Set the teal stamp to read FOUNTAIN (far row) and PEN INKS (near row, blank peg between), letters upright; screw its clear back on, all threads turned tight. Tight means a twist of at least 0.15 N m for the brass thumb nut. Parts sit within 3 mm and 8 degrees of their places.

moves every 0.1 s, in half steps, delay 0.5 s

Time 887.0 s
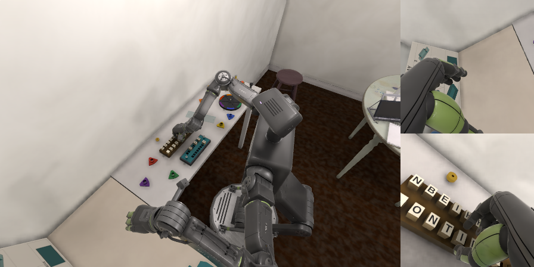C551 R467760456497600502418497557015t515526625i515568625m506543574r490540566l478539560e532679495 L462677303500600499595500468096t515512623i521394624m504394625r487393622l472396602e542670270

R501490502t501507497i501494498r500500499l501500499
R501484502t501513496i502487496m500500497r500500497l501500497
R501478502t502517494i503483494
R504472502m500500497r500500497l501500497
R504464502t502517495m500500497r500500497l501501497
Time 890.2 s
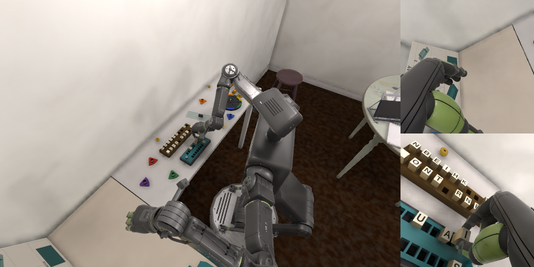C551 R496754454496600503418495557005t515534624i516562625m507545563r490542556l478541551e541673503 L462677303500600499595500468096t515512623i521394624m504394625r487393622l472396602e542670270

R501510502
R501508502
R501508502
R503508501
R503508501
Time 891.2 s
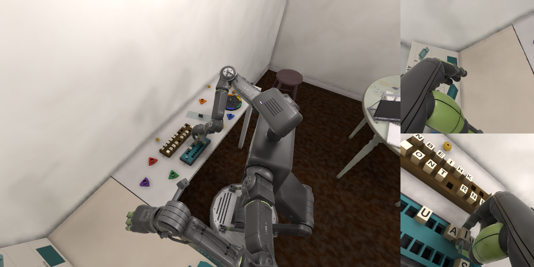C551 R496759454496600503418495557005t515534624i516562625m507545563r490542556l478541551e539676502 L462677303500600499595500468096t515512623i521394624m504394625r487393622l472396602e542670270

hold
hold
R501500502t501508498i501492498
Rt499500500i500499500
R501488502t500498500i500502500
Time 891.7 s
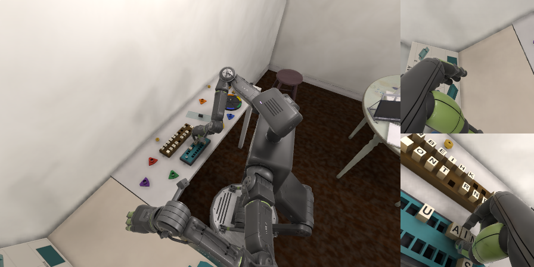C551 R496761454496600503418495557005t516534624i516562625m507545563r490543556l478541551e538678502 L462677303500600499595500468096t515512623i521394624m504394625r487393622l472396602e542670270

R501474502t500496500i500504500
R501458502t500493500i500506500m500500502r500499502l500499502
R497454502m500499506r500497503l501497503
R480464510t500497500i499501500r500498506l501498505
R461480518m500500506r500499504
R442492528m499500506e501494497
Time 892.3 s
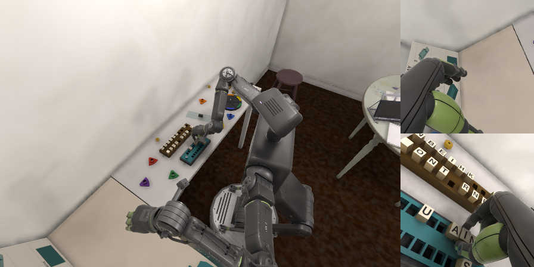C551 R496761454496600503418495557008t515532625i516563626m507545563r490543556l478541551e538677502 L462677303500600499595500468096t515512623i521394624m504394625r487393622l472396602e542670270

R426498533499500498500r500500502l500500502
R417498537r500500502
R414500536r500500502l500500502
R422508534m500500501r500500502
R432516532r500500502l501500502
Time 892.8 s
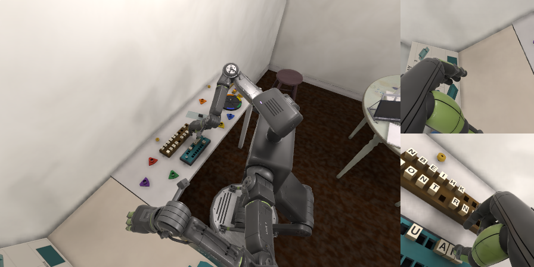C551 R490752456496600503418496557015t515526625i515568626m507544570r490540561l479539556e542672503 L462677303500600499595500468096t515512623i521394624m504394625r487393622l472396602e542670270

R451522524498500501500r500500502
R471520514
R488512508
hold
hold
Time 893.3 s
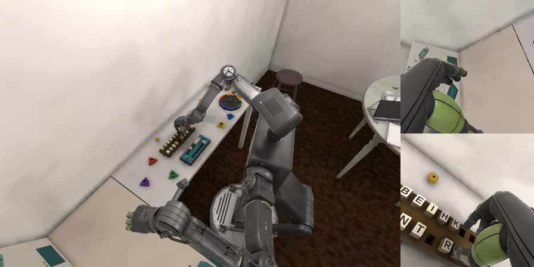C551 R468753465498600502418497557015t515526625i515568626m506543574r490540564l478539558e539674501 L462677303500600499595500468096t515512623i521394624m504394625r487393622l472396602e542670270

hold
R503510501
R502520499
R502524499
R503520501t500506500i500494500
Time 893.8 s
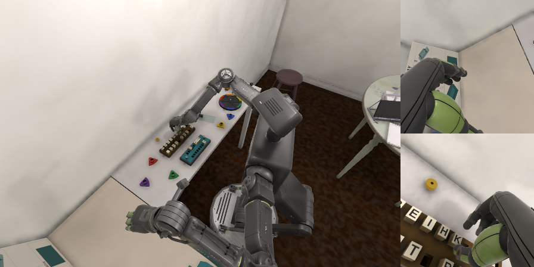C551 R462757468497600501418497557015t515526625i515568626m506543574r490540566l479539560e536678500 L462677303500600499595500468096t515512623i521394624m504394625r487393622l472396602e542670270

R503512501
R501504502500500500500t500506500i501494500
R501500502t500506500i501494500
Rt500503499i500496499
R503496501t501510497i501491497m500500498r500500499l500501499
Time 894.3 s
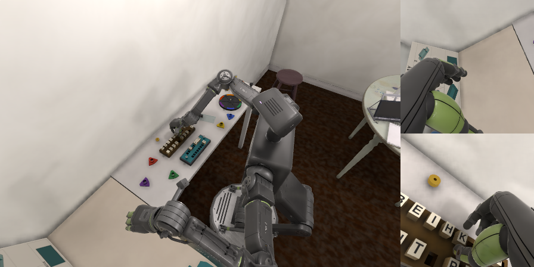C551 R462761468497600501418497557015t515526625i515568626m506543574r490540566l479539560e535680500 L461677303500600499595500468096t515512623i521394624m504394625r487393622l472396602e542670270

R503490501t501515494i502485494m500500497r500500497l500500497
R501482502t502518494i503484494m500500497l501500497
R501476502i503484494m500500497r500500497l501500497
R503472501m500500497r500500497l501501497
R504466500m500500497
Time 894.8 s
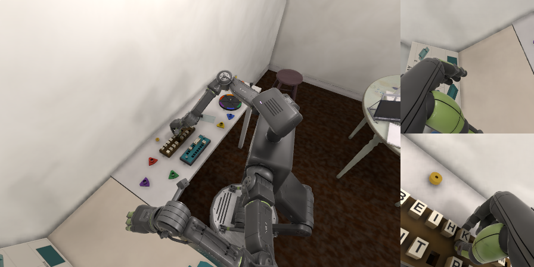C551 R462762468497600502418497557007t515531625i515562626m506544574r490540566l479539560e535682500 L462677303500600499595500468096t515512623i521394624m504394625r487393622l472396602e542670270

R511458498m500500497r500500497l500500498e509472499
R520454494m500500497l500500498e512468500
R542466485m500500497r500501497l500500498
R564484473
R582496464t502518494m500500497r500501498l500501499
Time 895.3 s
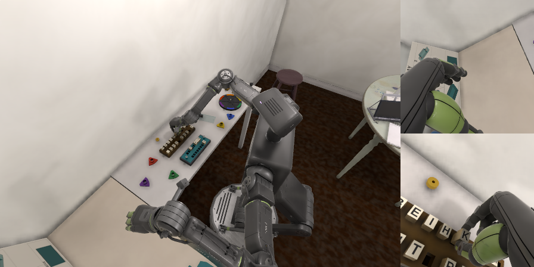C551 R462757468497600502418497557005t515532624i516560625m506544569r490540561l479540555e536679500 L462677303500600499595500468096t515512623i521394624m504394625r487393622l472396602e542670270

R593498459
R598500456
R598500456m500501499r499501499l500501499e500486493
R590504459e494488490
R580508462e487496487
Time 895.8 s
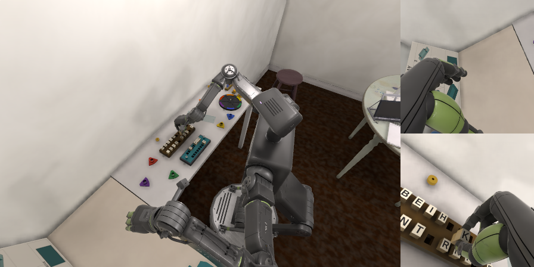C551 R472750463497600501418497557005t515532624i516560625m506544565r490541558l479540552e540673502 L462677303500600499595500468096t515512623i521394624m504394625r487393622l472396602e542670270

R559508474e486500485
R536506486
R517504494
hold
hold
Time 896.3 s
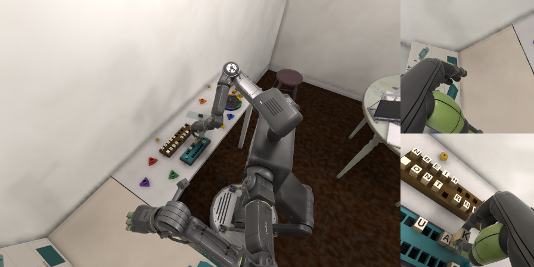C551 R495750452497600502418496557006t515532624i516561625m506545563r490542556l478541551e541670502 L462677303500600499595500468096t515512623i521394624m504394625r487393622l472396602e542670270

R501498502
hold
R503502501
R503508501
R501512502
R501510502
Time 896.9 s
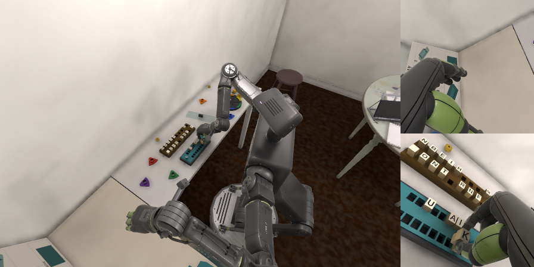C551 R504751448497600502418497557006t515532624i516561625m506545563r490542556l478542551e539670500 L462677303500600499595500468096t515512623i521394624m504394625r487393622l472396602e542670270

R501510502
R503510501
R503510501
R501510502
R501510502
R501510502
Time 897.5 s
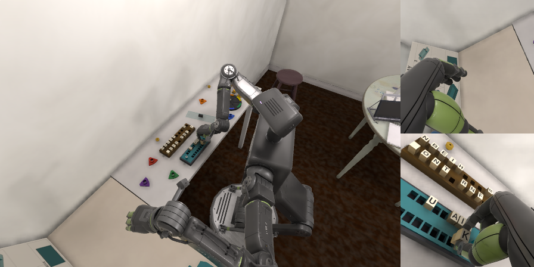C551 R504754448497600502418497557006t515532624i516561625m506545563r490542556l478542551e538671500 L462677303500600499595500468096t515512623i521394624m504394625r487393622l472396602e542670270

R501510502
R501510502t503518494r500501499
R501510502
R501508502
R503508501
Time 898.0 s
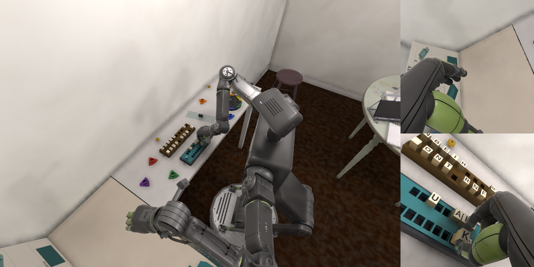C551 R504757448498600502418497557006t515532624i516561625m506545563r490542556l478542551e537674499 L462677303500600499595500468096t515512623i521394624m504394625r487393622l472396602e542670270

R503510501
hold
hold
hold
R501500502t501509498i501492498
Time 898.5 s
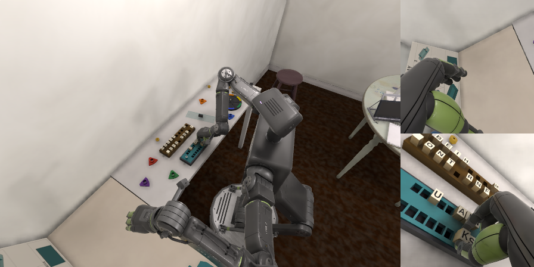C551 R504760448498600502418497557006t516532624i516561625m506545563r490543556l478542551e536676499 L462677303500600499595500468096t515512623i521394624m504394625r487393622l472396602e542670270

Rt500499500i500499500
R501488502t500498500i500502500
R501474502t500496500i500504500
R501460502t500495500i500506500m500500502r500499502l500499501
R498454504i499505500m500501504r501497503l501497503
R484464513i499502500m500498507r500498506l501498505
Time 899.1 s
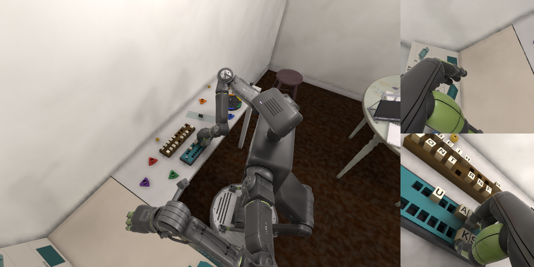C551 R504761448498600502418497557006t516532624i516561625m506545563r490543556l478542551e535677499 L462677303500600499595500468096t515512623i521394624m504394625r487393622l472396602e542670270

R469480525t499499500m500498508r500499504
R450492537m500499506l500500502
R436498544m500499503r500500502l500500502e516498514
R427498549m500500502
R427500549r500500502
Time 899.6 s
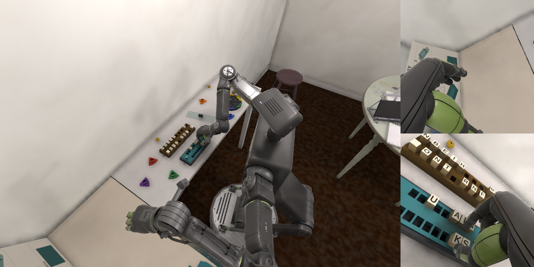C551 R503754448497600502418497557015t516526625i516567626m506545565r490541557l478540552e538672500 L462677303500600499595500468096t515512623i521394624m504394625r487393622l472396602e542670270

R434508545r500500502l501500502
R441516541m500501501r500500502
R457520530r500500502
R476520518r500500502l500500501
R489512509
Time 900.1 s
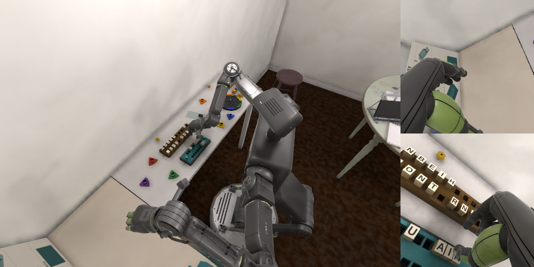C551 R489752458498600501418497557015t515525625i515568626m506543573r490540563l478539557e543671504 L462677303500600499595500468096t515512623i521394624m504394625r487393622l472396602e542670270

hold
hold
hold
R503508501
R503520501
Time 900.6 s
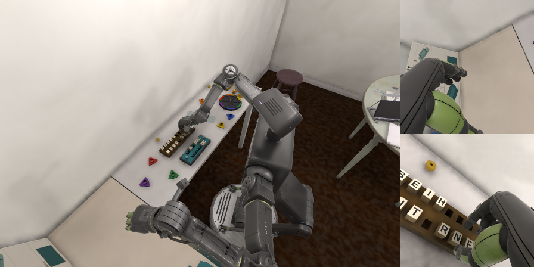C551 R475756467498600501418498557015t515525625i515568626m506544574r490540565l479539559e542675505 L461677303500600499595500468096t515512623i521394624m504394625r487393622l472396602e542670270

R503524501
R503522501t500506500i500494500
R501514502
Rt500506500i500494500
R503500501t500505500i501493500
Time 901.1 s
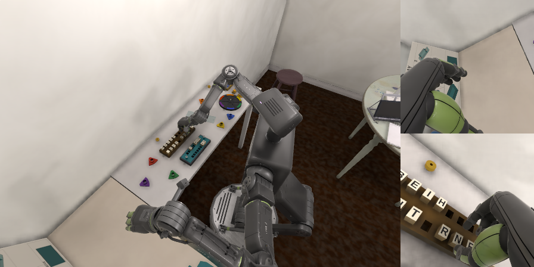C551 R475757467498600501418497557015t515525625i515568626m506544574r490540566l479539559e541676505 L462677303500600499595500468096t515512623i521394624m504394625r487393622l472396602e542670270

Rt500501499i500497499
R503496501t501507498i501492497m500500499r500500499l500500499
R502490503t501514496i502487495m500500497r500500497l501500497
R502482503t502518494i503484494
R503478501m500500497r500500497l501501497
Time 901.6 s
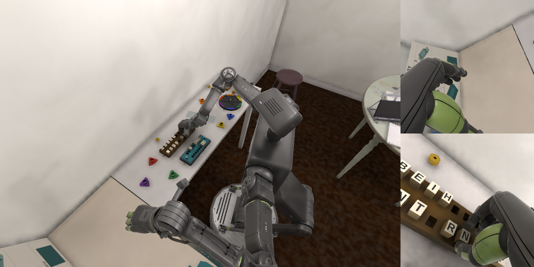C551 R475762467498600502418497557008t515530625i515563626m506544574r490540566l479539559e540679504 L462677303500600499595500468096t515512623i521394624m504394625r487393622l472396602e542670270

R503472501i503484494m500500497r500500497l501501497
R503466501m500500497
R507458496m500500497r500500497l500500498e511468498
R516454487
R535468473m500500497r500501497l500500498
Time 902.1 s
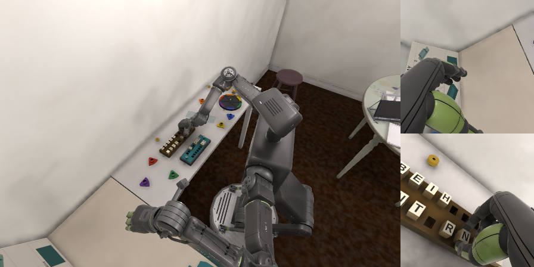C551 R475761467498600501418497557006t515531624i516560625m506544572r490540564l479539558e541678505 L462677303500600499595500468096t515512623i521394624m504394625r487393622l472396602e542670270

R554486458
R569496444m500500497r500501498l500501498
R578500436
R577504439m500501497r499501498
R569508444
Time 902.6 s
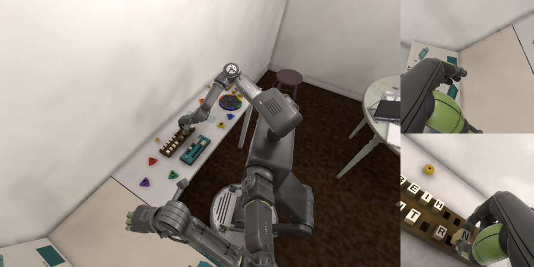C551 R476751466497600501418497557005t515532624i516560625m507544568r490540560l479540554e543672505 L462677303500600499595500468096t515512623i521394624m504394625r487393622l472396602e542670270

R551506458
R533506477
R515504490
hold
R501498502
